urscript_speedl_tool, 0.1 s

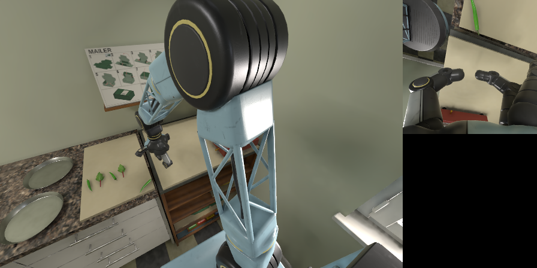R -199 598 518, 1 100 6, -69 -4 73, 21, tips 0 -24 158, 30 125 157, 0 21 160, -30 125 157. Camera 724, 0 63 78, 100 0 0

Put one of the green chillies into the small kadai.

speedl(in_tool([0.214, 0.058, 0.134, -0.10, 0.11, -0.55]), a=5)
rq_move(219)
set_thumb([0.000, 0.000, 0.000])
set_index([0.000, 0.000, 0.000])
set_middle([0.000, 0.000, 0.000])
set_ring([0.000, 0.000, 0.000])
